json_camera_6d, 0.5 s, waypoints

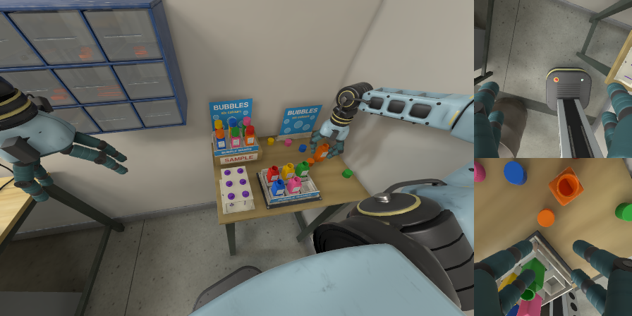R 334 -31 618, -1 66 75, 89 35 -30, 42, tips 19 -29 131, 19 29 131, -19 29 131, -19 -29 131. L -306 33 316, 0 65 76, 89 -34 30, 112, tips 19 66 131, 19 -66 131, -19 -66 131, -19 66 131. Base. Camera 577, 0 -65 -76
{"right": {"position": [0.334, -0.031, 0.618], "rotation": [0.460, -0.664, 0.589, 0.888, 0.350, -0.299], "gripper": 0.042, "thumb": [0.019, -0.029, 0.131], "index": [0.019, 0.029, 0.131], "middle": [-0.019, 0.029, 0.131], "ring": [-0.019, -0.029, 0.131]}, "left": {"position": [-0.306, 0.033, 0.316], "rotation": [-0.457, -0.673, 0.582, 0.890, -0.345, 0.299], "gripper": 0.112, "thumb": [0.019, 0.066, 0.131], "index": [0.019, -0.066, 0.131], "middle": [-0.019, -0.066, 0.131], "ring": [-0.019, 0.066, 0.131]}, "base": [0.000, 0.000, 0.000]}

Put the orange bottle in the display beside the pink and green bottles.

{"right": {"position": [0.391, -0.069, 0.659], "rotation": [0.403, -0.691, 0.600, 0.915, 0.305, -0.263], "gripper": 0.042, "thumb": [0.019, -0.029, 0.131], "index": [0.019, 0.029, 0.131], "middle": [-0.019, 0.029, 0.131], "ring": [-0.019, -0.029, 0.131]}, "left": {"position": [-0.306, 0.033, 0.316], "rotation": [-0.457, -0.673, 0.582, 0.890, -0.345, 0.299], "gripper": 0.112, "thumb": [0.019, 0.066, 0.131], "index": [0.019, -0.066, 0.131], "middle": [-0.019, -0.066, 0.131], "ring": [-0.019, 0.066, 0.131]}, "base": [0.000, 0.000, 0.000]}
